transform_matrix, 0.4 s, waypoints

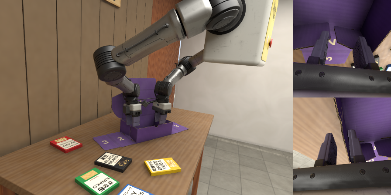R 328 -27 105, 1 1 -100, 95 -31 1, 25. L 437 69 83, -16 5 -99, -95 28 17, 47. Base. Camera -136 803 424, 55 -81 -21, -82 -57 8
right matrix: 0.310 0.951 0.009 0.328 0.951 -0.310 0.005 -0.027 0.008 0.007 -1.000 0.105; gripper: 0.025
left matrix: -0.284 -0.945 -0.160 0.437 -0.959 0.280 0.047 0.069 0.000 0.167 -0.986 0.083; gripper: 0.047
base: 0.000 0.000 0.000

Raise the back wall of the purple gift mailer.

right matrix: 0.571 0.821 0.011 0.324 0.821 -0.571 0.001 -0.085 0.007 0.008 -1.000 0.120; gripper: 0.000
left matrix: -0.283 -0.946 -0.161 0.436 -0.959 0.279 0.047 0.071 0.000 0.167 -0.986 0.073; gripper: 0.049
